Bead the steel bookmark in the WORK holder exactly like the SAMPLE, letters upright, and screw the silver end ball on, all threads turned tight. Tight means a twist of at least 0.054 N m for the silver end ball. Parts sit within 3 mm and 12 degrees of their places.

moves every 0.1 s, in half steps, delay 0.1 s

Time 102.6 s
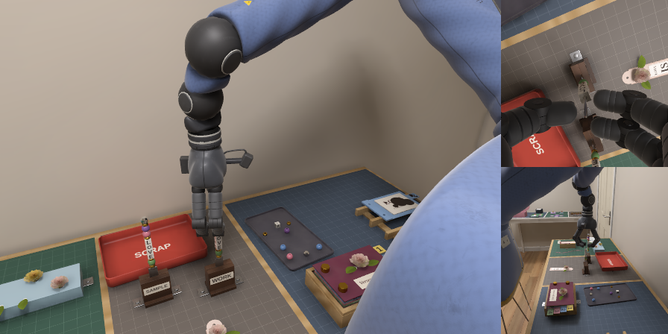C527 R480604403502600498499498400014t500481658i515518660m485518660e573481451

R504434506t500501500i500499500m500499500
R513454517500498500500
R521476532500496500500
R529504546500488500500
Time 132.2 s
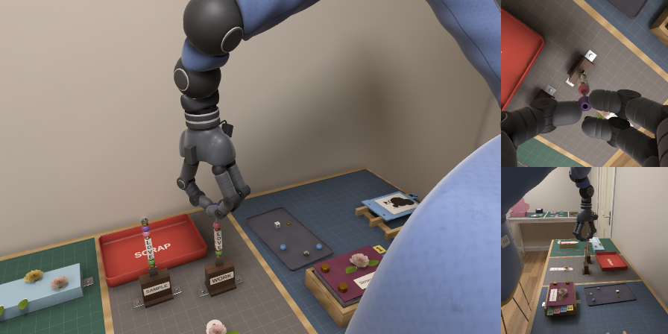C527 R481599402504600499585496447002t500486659i515513660m485508659e572473445

R499508497
R499508497
R499508497
R499516497
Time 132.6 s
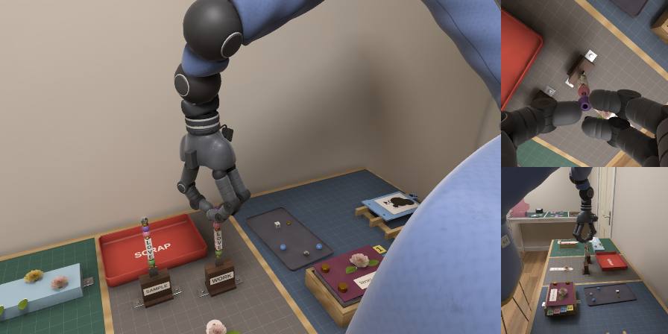C527 R481601402504600499585496448002t500486659i515513660m485508659e572475445

R501526498
R501522498
R499512497i500496499
Rt500501500i500499500
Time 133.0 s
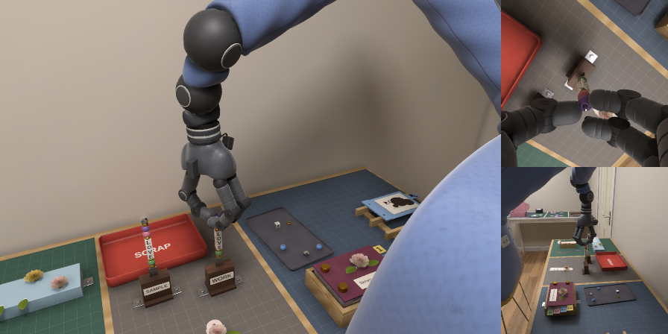C527 R481606402504600499585496448002t500486659i515513660m485508659e570477447

Rt500499500i500501500m500501500
Rt500498500i500502499m500503500
Rt500496499i500503499m500504500
Rt500495499i500504499m500505500
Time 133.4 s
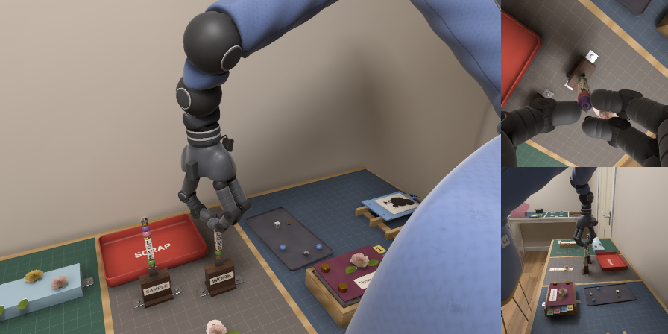C527 R481606402504600499585496448006t500484659i515515660m485510659e570477447

Ri500505500m500507501
Rt500498500i500502500m500506501
hold
hold
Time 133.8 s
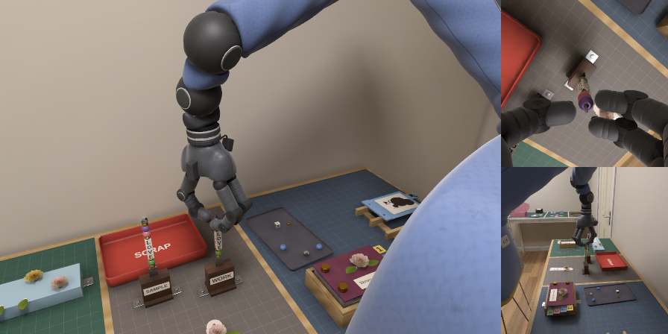C527 R481606402504600499585496448015t500480658i515519660m485517660e570477447

Rm500501500
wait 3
R499484497t500501500m500499500e505488491
R499466497t500503499i500498500m500498499
R501444498t500501500i500500501m500499500
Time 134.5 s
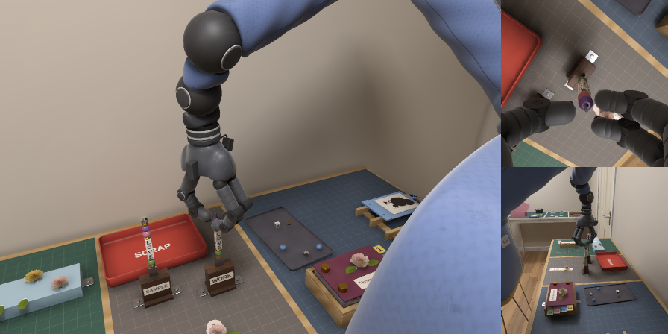C527 R481604402504600499585496448015t500480658i515519660m485518660e571475445

R506436502t500502499i500499500m500499500
R515446518t500499500i500501500m500501500
R526468534t500501500i500499500m500499500
R540494550500504500500t500500501m500500501e553500518
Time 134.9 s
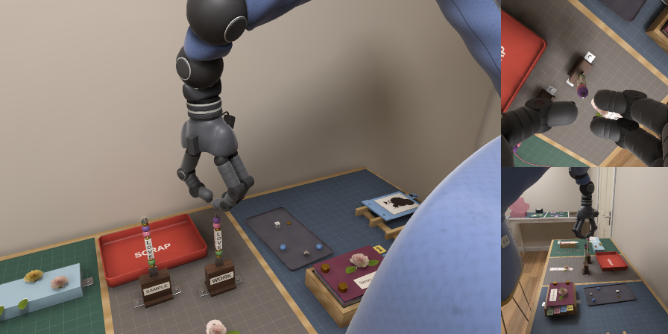C527 R484593405504600499585496447014t500482658i515519660m485517660e580470444

R548516558502508501500e557512526
R553536567502512501500i500499500e557526536
R554550571502514501500e557538543
R555556569502514501500e555542542
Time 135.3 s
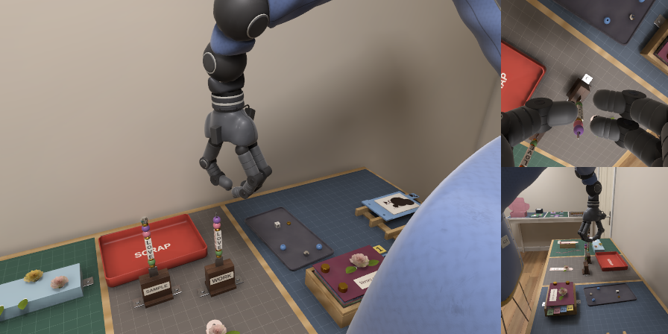C527 R495598419503600499581497442013t500482659i515517660m485517661e593475451

R555560567502514501500e554544539
R555562567502514501500e554546539
R553562569502514501500e555548538
R553562567502514501500e554548535
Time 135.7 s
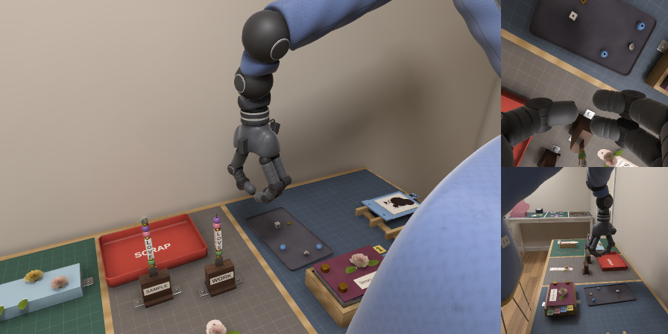C527 R506611434502600499575498434013t500482659i515517660m485517661e605484460

R553562567504514501500e555548531
R552562564504514501500e554550529
R550564563502514501500e552552528
R542564552502512501500e540550526
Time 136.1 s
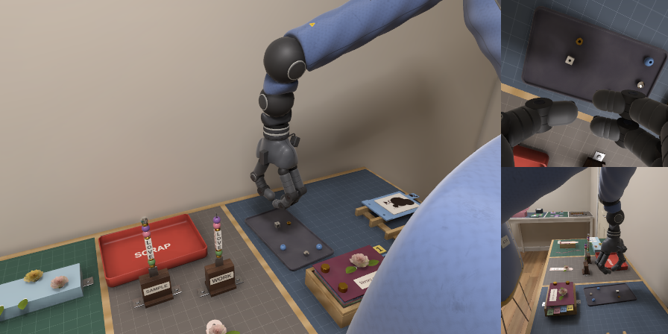C527 R518626450501600499567499426013t500482659i515517660m485517661e617495466

R531566540502508501500e526548524
R519560525502504501500e512546521
R511550512e503536516
R504536501
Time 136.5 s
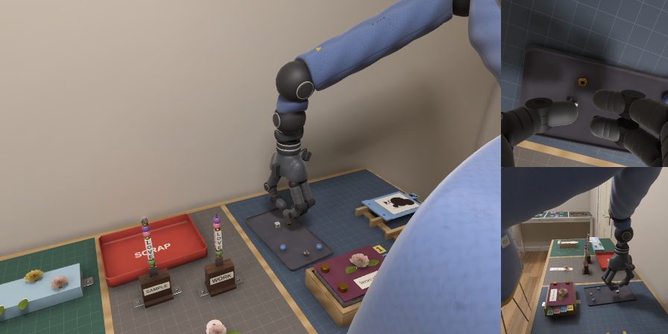C527 R524640458500600499563499423013t500482659i515517660m485517661e620504470

R501520498
hold
R499500497
R499498497
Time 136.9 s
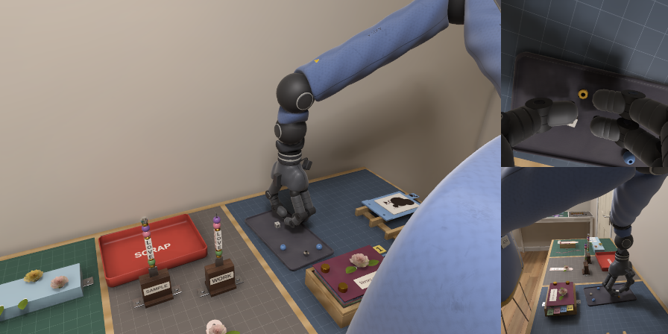C527 R525644458500600500563500423013t500482659i515517660m485517661e619505471

hold
hold
R500504500
R499510502
R500514500
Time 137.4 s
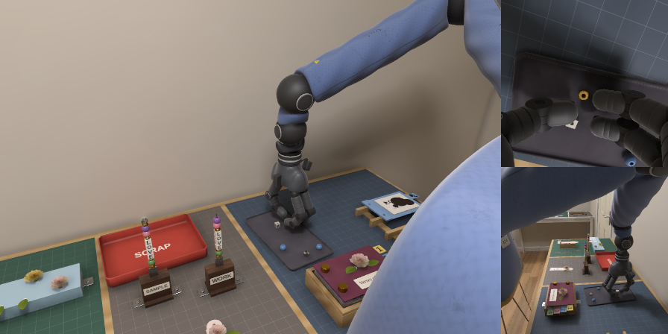C527 R525646459500600500563500423013t500482659i515517660m485517661e619506471

R499514497
R499510497
R499506497
R499504497
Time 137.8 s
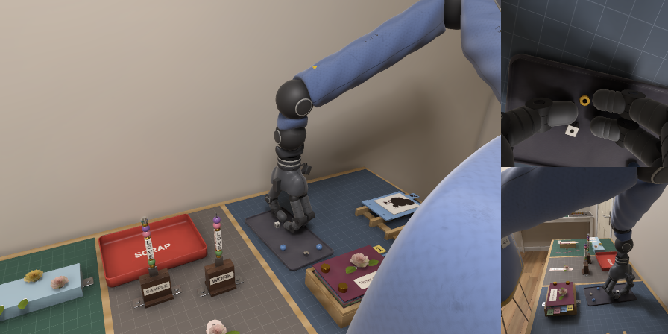C527 R525648459500600500563500423013t500482659i515517660m485517661e618508472

hold
hold
R501498498t500504500i500496500m500495499
Rt500505500i500495500m500494499
Ri500495500
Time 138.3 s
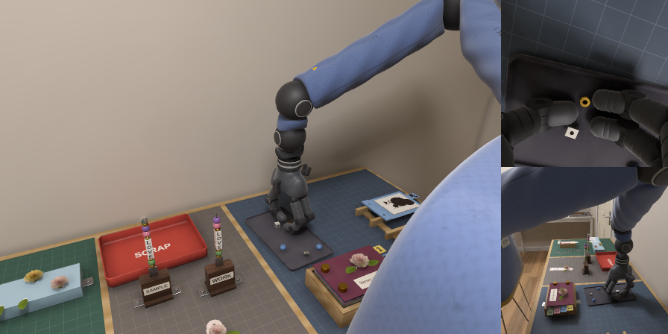C527 R525649459500600500563500423008t500484659i515515660m485515660e618509472

Rt500504500i500495500m500495500
Rt500501500i500499500m500496500
Rt500499500m500499501
Rt500501498i500498499m500499499
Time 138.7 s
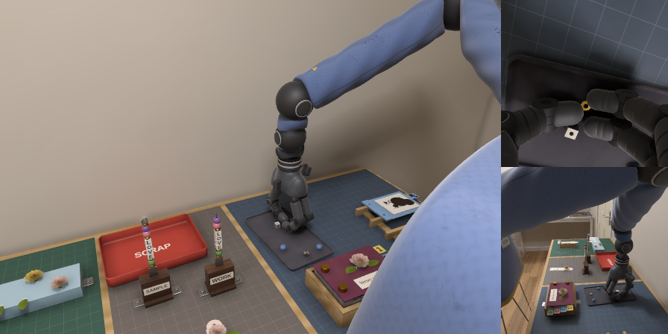C527 R525649459500600500563500423000t500487659i515511660m485509660e618509472

Rt500504498i500496499m500498499
R499496497
R499490497i500498499
R499484497t500502499i500498499m500498499
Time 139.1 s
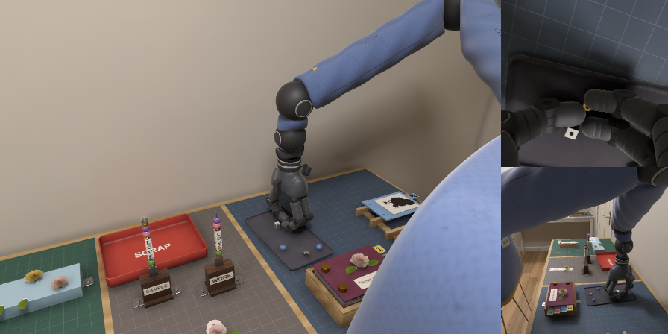C527 R525649459500600500563500423000t500490657i515508659m485507659e618508472

R499480497
R499480497t500501500i500499500
R499480497i500499500m500499500e508488496
R499480497t500501500e506488496
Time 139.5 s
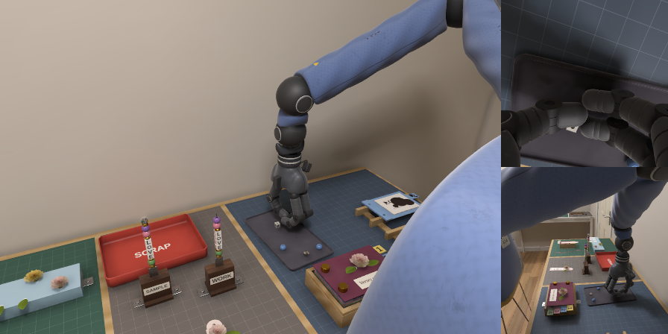C527 R525645459500600500563500423000t500491657i515507659m485506659e619506471

R499486497m500499500
Ri500499500
Rt500501500
Rm500499500
hold
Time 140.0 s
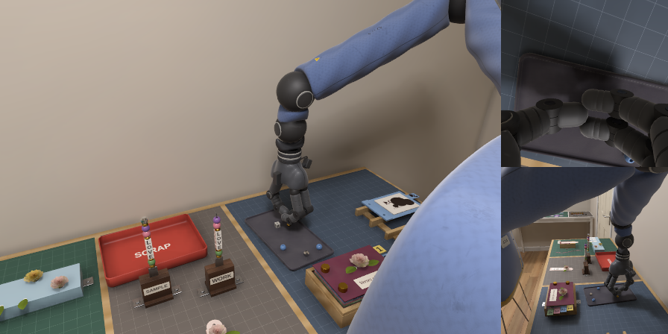C527 R525643459500600500563500423000t500492657i515506659m485506659e619505471

Rt500498500i500502500m500502500
Rt500492501i500508501m500508501
Rt500489502i500511501m500512501
Rt500491501i500510501
hold
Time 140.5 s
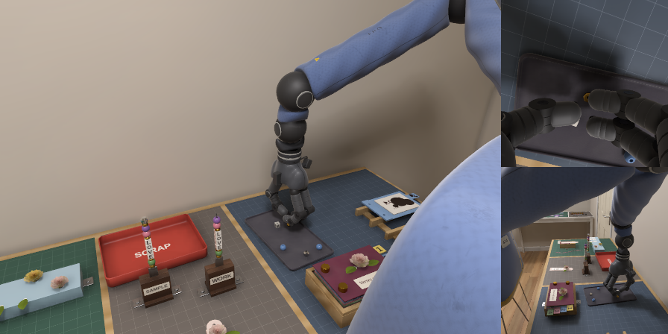C527 R525643459500600500563500423012t500482659i515516660m485516660e619505471

hold
hold
Rt500501500i500499500m500499500
Ri500498500
hold
Ri500499500
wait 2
R499498496500504500500
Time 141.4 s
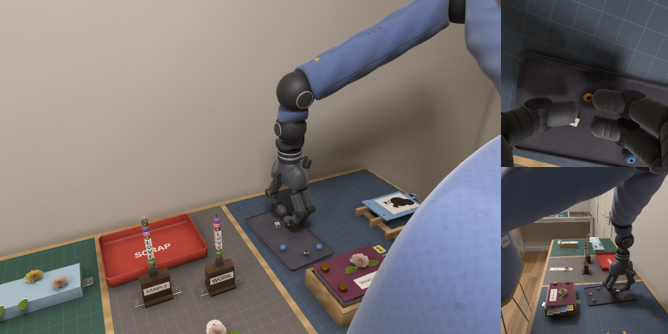C527 R525643459500600500563500423013t500481658i515517660m485517660e619505471

R500498494500508500500
R500500494500512500500
R498500493500516500500
R498500493502516501500
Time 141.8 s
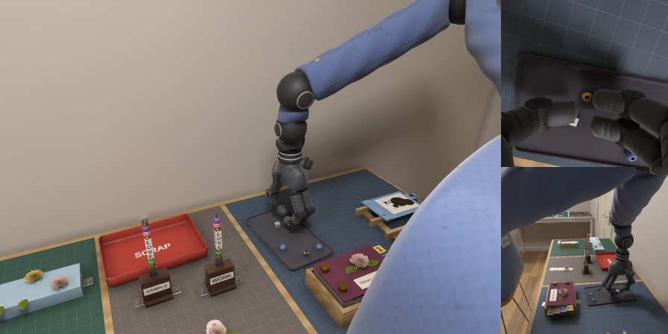C527 R525644458500600500558499418013t500481658i515517660m485517660e620506471

R498500493502512501500
R497498495500508500500
R499498496
R499498497500502500500
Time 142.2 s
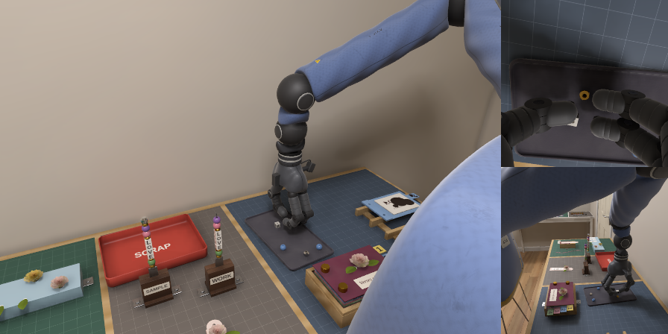C527 R524644457500600500551500414013t500481658i515517660m485517660e619507471

hold
R499496497
hold
R499498497
R499504497
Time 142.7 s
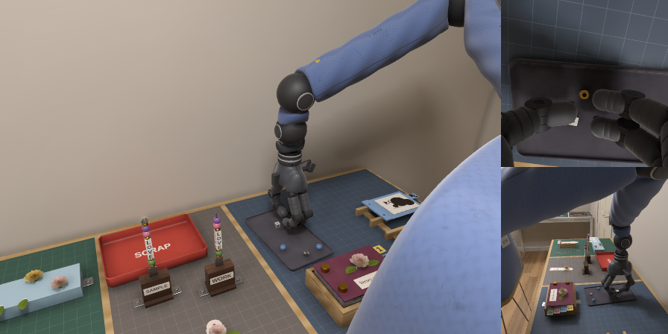C527 R524644457500600500550500414013t500481658i515517660m485517660e619507471

R501510498
R501514498
R499514497
R499512497e493504502
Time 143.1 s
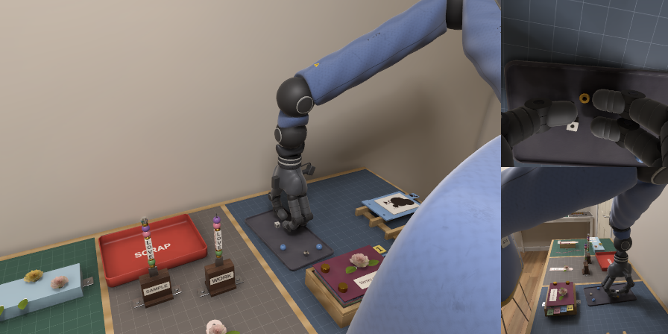C527 R524647458500600500550500414013t500481658i515517660m485517660e619509472

R499508497e493504502
R499504497
hold
hold
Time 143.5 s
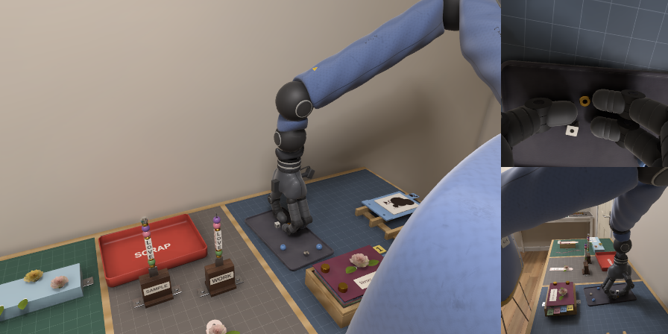C527 R524649458500600500550500414013t500481658i515517660m485517660e618509473

Rt500504500i500496500m500496500
Ri500495500m500495500
Rt500504500i500495500m500495500
Rt500504500i500495500m500495500
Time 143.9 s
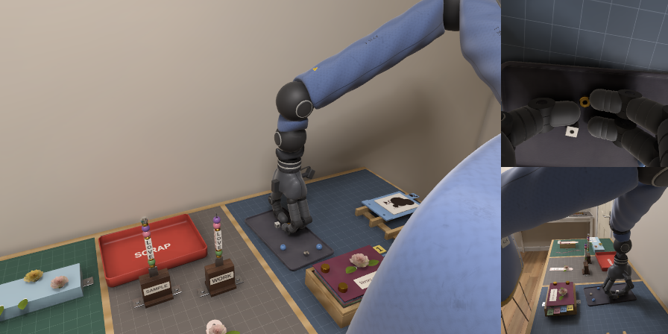C527 R524649458500600500550500414005t500485658i515513660m485513660e618509473

Ri500495500m500495500
Rt500499500i500500499m500495500
Rt500501499i500498498m500500499
Rt500503497i500497497m500500498
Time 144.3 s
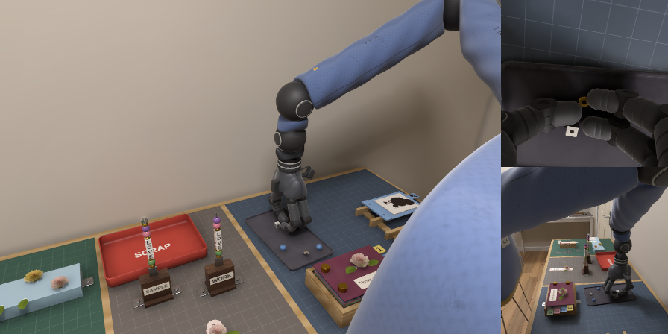C527 R524649458500600500550500414002t500485659i515512660m485508660e618509473

hold
R499492496t500504498i500496498m500499499
R499484496i500495498
R499480497
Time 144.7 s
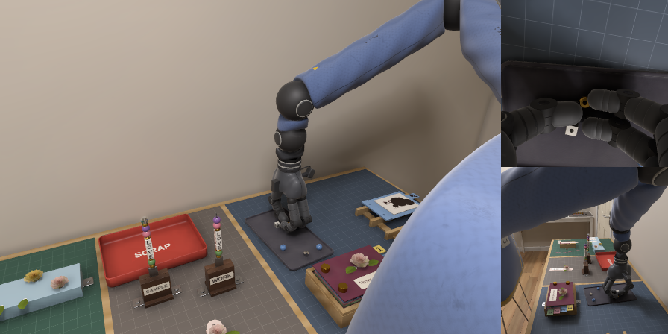C527 R524648457500600500550500414001t500486658i515513661m485508658e618508472

R499478497
R499478497
R499480497
R499486497
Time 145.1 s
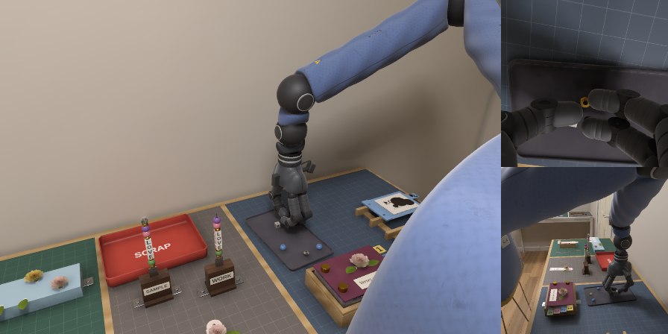C527 R524644457500600500550500414001t500487658i515513661m485508658e620506471

hold
hold
hold
R499484497
R496466494
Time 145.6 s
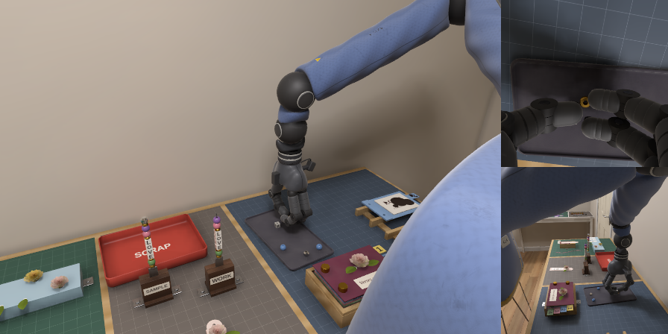C527 R524643457500600500550500414001t500487658i515513661m485508658e620505471

R489446484501504498500
R478432471501508498500e489460482
R460428455500516500500e475460481
R451432439500520500500e461462483
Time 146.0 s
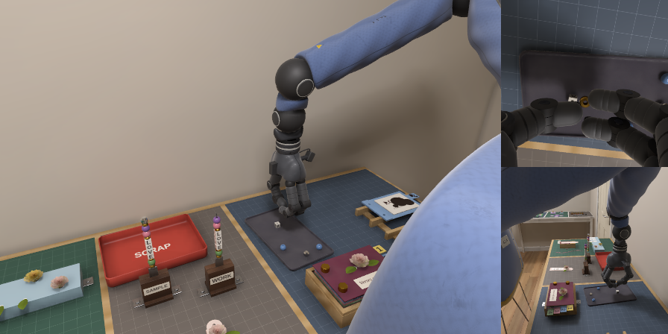C527 R521631453500600500546500411001t500487658i515513661m485508658e617497467

R447434431500522500500e454462480
R445434431498524499500
R443432430498526499500
R443432430498524499500
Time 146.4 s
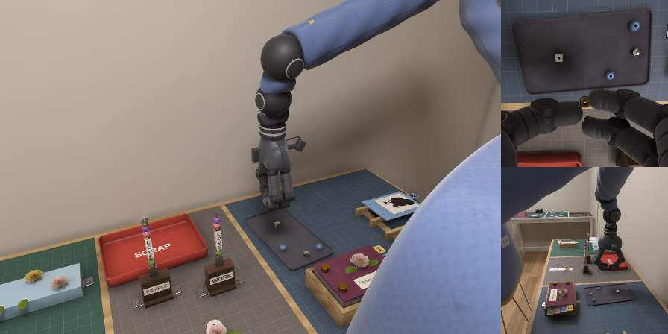C527 R510617439500600500530500405001t500487658i515513661m485508658e606488462

R442432428500524500500e446462471
R442434428500524500500e445462469
R443440426500524500500t500502499i500494496e444468471
R440446427498524499500e444474473
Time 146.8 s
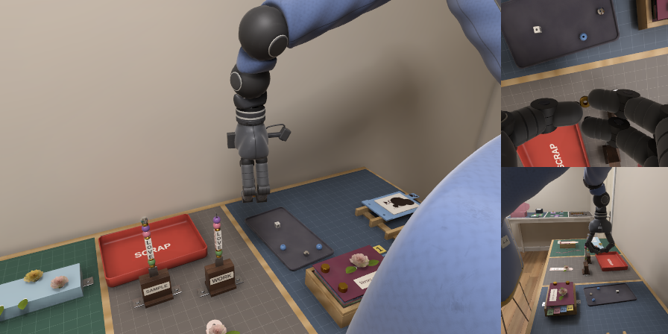C527 R497603424500600501512500401001t500487658i515513661m485508658e594480455

R442456428498520499500
R447468433498514499500
R456480443500508500500
R465490454
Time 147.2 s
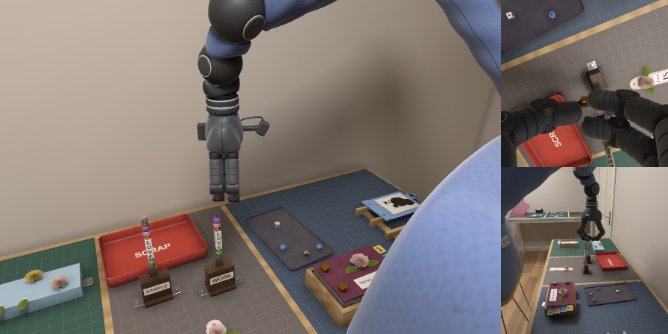C527 R485594409501600500498500400001t500486659i515512660m485508658e581476449

R475494468
R484498480
R493500489
R497500495499500502500
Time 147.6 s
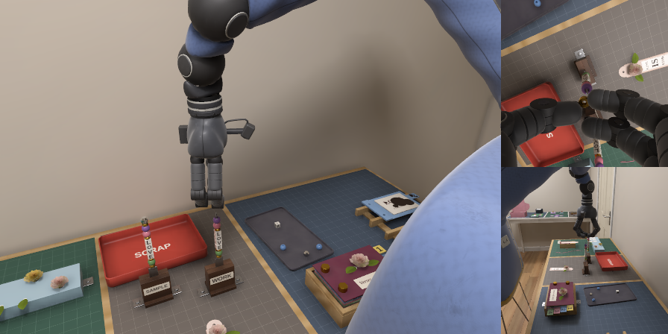C527 R481594403501600500498500400001t500486659i515512660m485508658e576476448

Re506500502
hold
R499498496
hold
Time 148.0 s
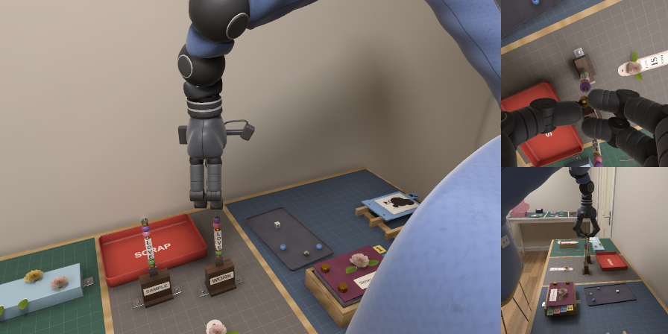C527 R480594403500600500498500400001t500486659i515512660m485508658e576475448

hold
R501508496
R501518496
R499520496
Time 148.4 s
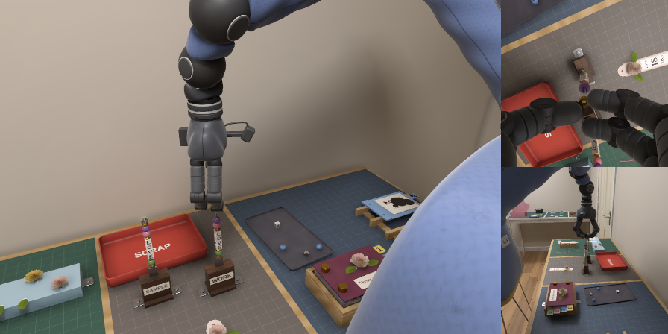C527 R481596403500600500498500400001t500486659i515512660m485508658e576476448

R497516497
R499510497
R499508497
R499508497
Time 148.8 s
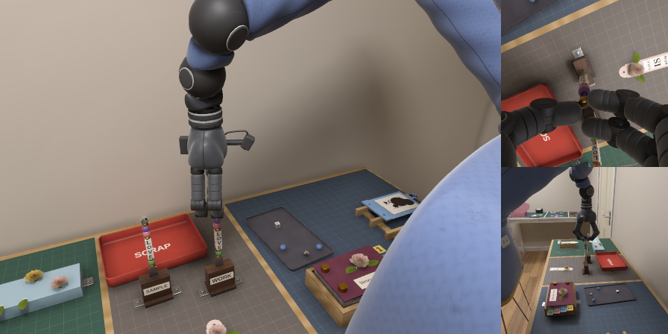C527 R481599403500600500498500400001t500486659i515512660m485508658e575478449

R499508497
R499506497t500504498i500495498
R499506496
R501508496
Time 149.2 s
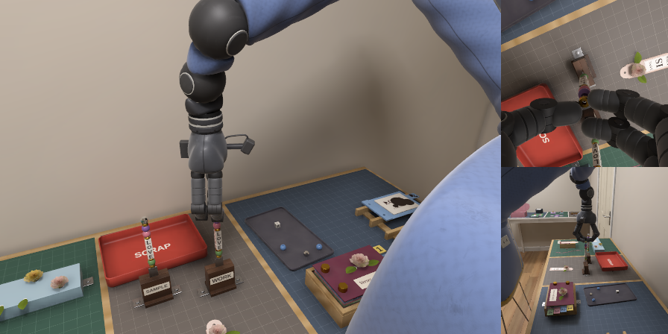C527 R481601403500600500498500400001t500486659i515512660m485508658e574480450

R501510498t500502498i500496498
R499506497t500501500i500498499
Rt500499500i500501500m500501500
Rt500497500i500502500m500502500
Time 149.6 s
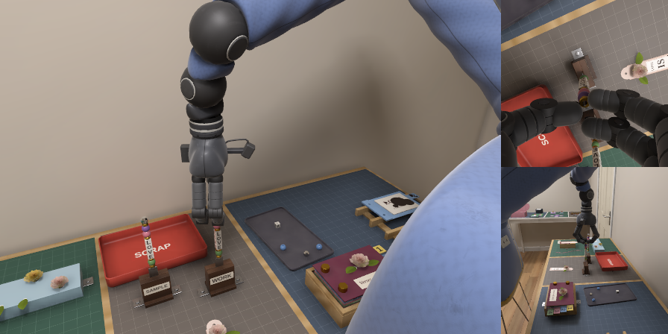C527 R481603403500600500498500400001t500486659i515512661m485508658e573481451

Rt500496500i500504500m500504500
Rt500494500i500506500m500508501
Rt500496500m500508501
Rm500506501
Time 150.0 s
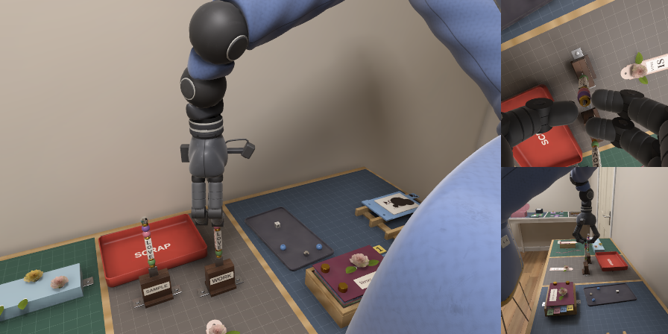C527 R481603403500600500498500400013t500480659i515518661m485515659e573481451

Rm500503501
hold
hold
Ri500500499
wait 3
R499484497
R501468498m500501500e511482491
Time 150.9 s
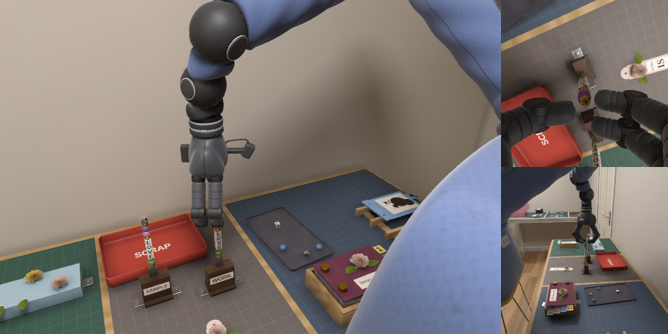C527 R481603403500600500498500400016t500480659i515519660m485518660e574480450

R506452500e523472487
R516448503
R530462512500502500500
R542486519500506500500
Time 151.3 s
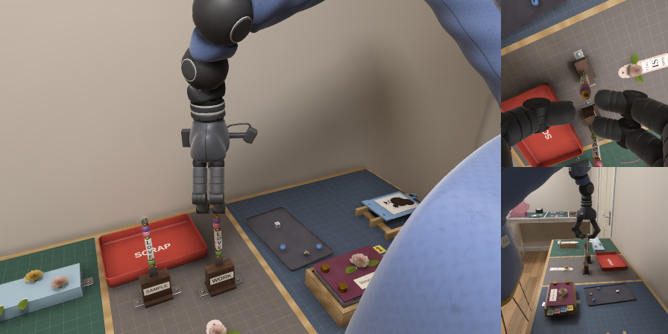C527 R483593404500600500498500400016t500480659i515519660m485519660e581475449

R557516526501512498500
R568540531501518498500e558528534
R573556533500522500500e562538540
R576564532500526500500e562544542
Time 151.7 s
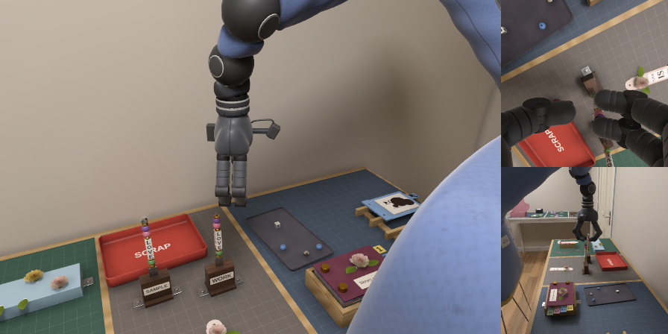C527 R496598411500600500487500401016t500480659i515519660m485519660e594480455

R574568531501526498500e558550541
R570570530501526498500e557552538
R569570532501526498500e559554537
R569568532500526500500e562554534
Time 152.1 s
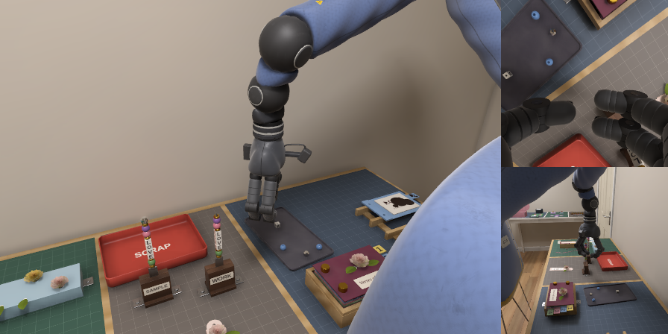C527 R512614418500600500468500405016t500480659i515519660m485519660e606491464

R570570530500526500500e561556531
R566570529501524498500
R554570522501520498500
R539568515502516501500
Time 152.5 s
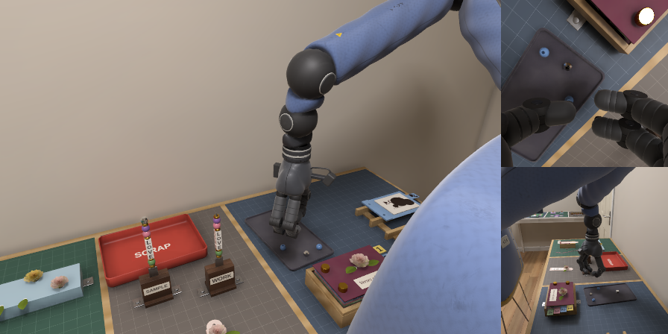C527 R527629425500600499451499413016t500480659i515519660m485519660e618503470

R525560508502510501500e515546518
R513550504e502532511
R504534499e497526509
R501520498
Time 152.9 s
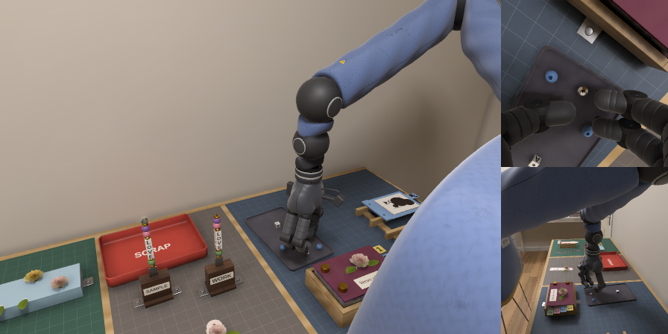C527 R532642428500600499446499416016t500480659i515519660m485519660e619510473

hold
hold
hold
R499506497
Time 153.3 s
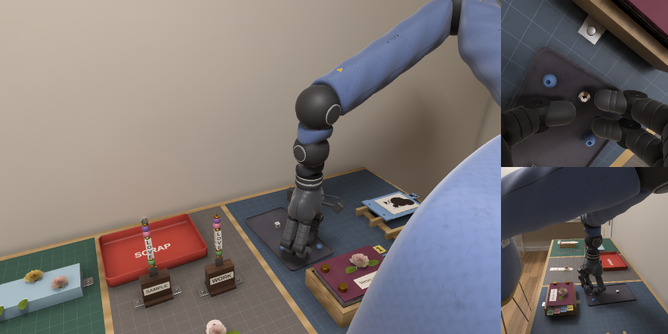C527 R532644428500600500446499416016t500480659i515519660m485519660e618511473

R498514499
R498516499501500498500
R499514497
R499510497
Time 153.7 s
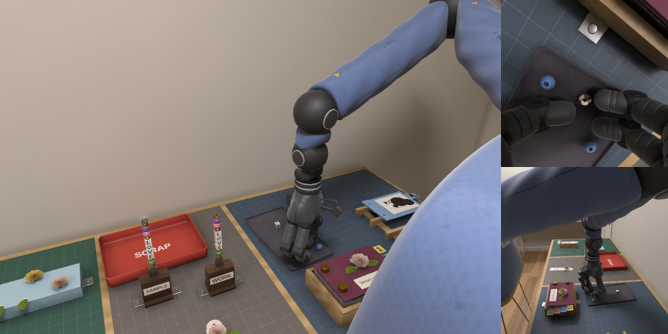C527 R532648428501600500446500416016t500480659i515519660m485519660e616514474

R501508498
R501504498
R499502497
hold
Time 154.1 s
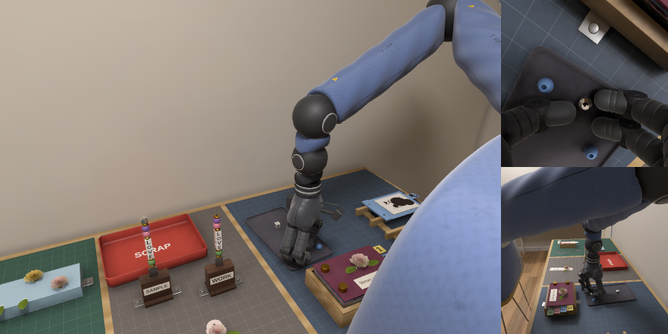C527 R532649428500600500446500416016t500480659i515519660m485519660e616515475

Rt500505500i500495500m500495500
hold
Rt500505500m500495500
Rt500504500i500495500m500495500
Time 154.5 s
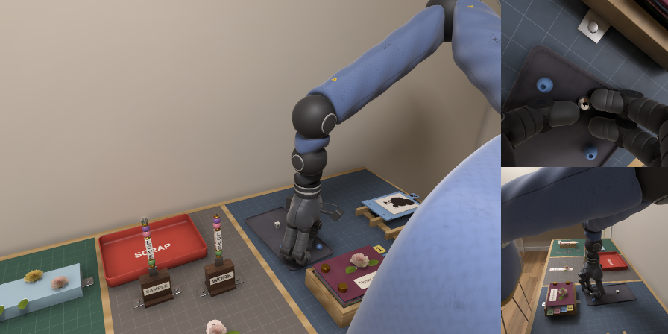C527 R532649428500600500446500416007t500484659i515515660m485514660e616515475

Rt500499500i500499500m500495500
Ri500501500m500495500
Rt500500499i500499500m500500499
Rt500503499i500498499m500500499
